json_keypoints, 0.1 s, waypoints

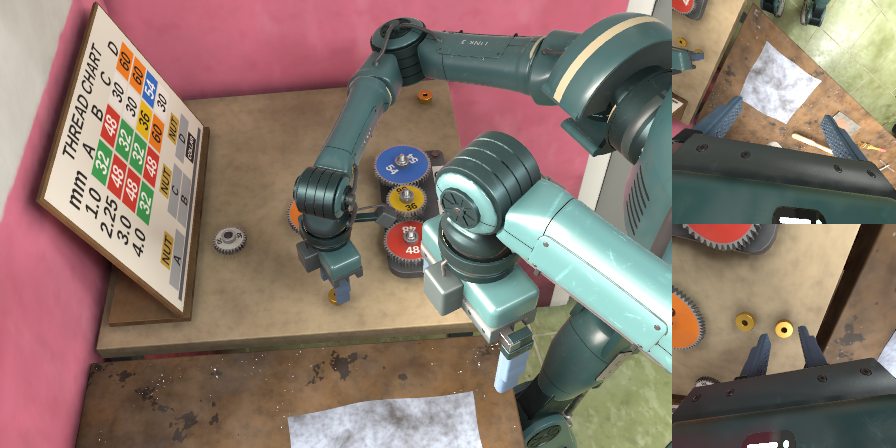R 428 -303 44, -1 -1 -100, 0 100 -1, 40. L 417 12 349, 0 0 -100, 0 100 0, 110. Base. Camera 665 317 979, -24 -59 -77, -89 45 -7
{"right": {"points": [428.7, -302.2, 164.3, 428.0, -333.2, 44.5, 427.8, -273.2, 44.1]}, "left": {"points": [416.7, 12.0, 468.8, 416.7, 77.0, 348.7, 416.8, -53.0, 348.8]}, "base": [0.0, 0.0, 0.000]}

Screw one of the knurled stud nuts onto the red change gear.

{"right": {"points": [428.8, -302.9, 160.6, 429.1, -333.4, 40.8, 428.6, -273.4, 40.5]}, "left": {"points": [416.4, 11.9, 468.9, 416.4, 76.9, 348.9, 416.5, -53.1, 348.9]}, "base": [-0.5, -0.1, 0.000]}
